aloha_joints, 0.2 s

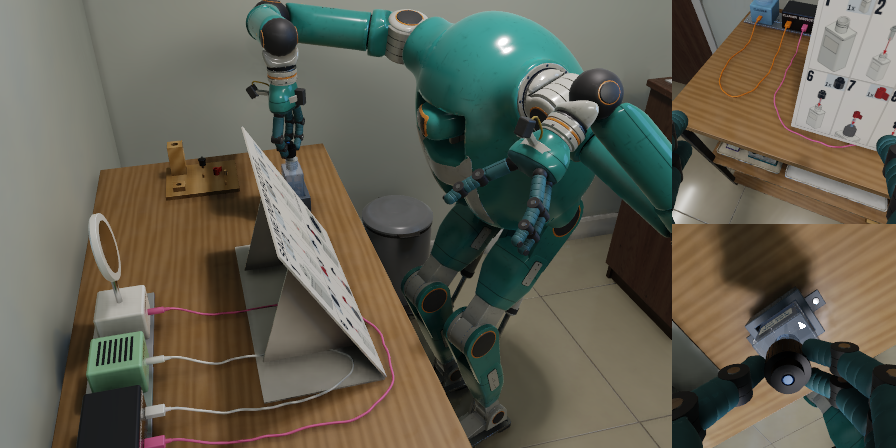R joints 111 61 -64 111 101 -98 -147, 455 -123 948, -1 0 -100, -73 -68 1, 23, tips 0 -20 146, 12 20 147, -12 21 147. L joints 7 68 67 141 -103 93 -60, 393 434 1056, 79 4 -61, 3 -100 -3, 126, tips 0 75 145, 12 -74 147, -12 -74 147. Torso joints 392. Base. Camera 932 1006 1542, -39 -74 -55, -88 47 -2
[0.115, 1.185, 1.165, 2.458, -1.793, 1.629, -1.047, 1.00, 0.000, 0.075, 0.145, 0.012, -0.074, 0.147, -0.012, -0.074, 0.147, 1.929, 1.069, -1.112, 1.944, 1.757, -1.711, -2.558, 0.18, 0.000, -0.020, 0.146, 0.012, 0.020, 0.147, -0.012, 0.021, 0.147, 0.392, 0.000, 0.000, 0.000]

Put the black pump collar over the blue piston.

[0.115, 1.185, 1.165, 2.458, -1.793, 1.629, -1.047, 1.00, 0.000, 0.075, 0.145, 0.012, -0.074, 0.147, -0.012, -0.074, 0.147, 1.927, 1.068, -1.113, 1.948, 1.756, -1.708, -2.555, 0.06, 0.000, -0.011, 0.142, 0.012, 0.014, 0.145, -0.012, 0.014, 0.145, 0.392, 0.000, 0.000, 0.000]
